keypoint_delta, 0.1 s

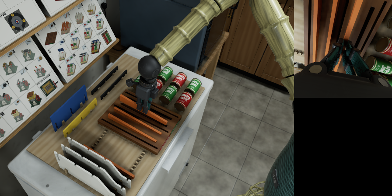R 22 947 780, -6 100 -1, 51 4 86, 9. Camera 1884, 3 75 66, 100 -4 0

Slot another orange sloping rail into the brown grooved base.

R501504501505501507496500492
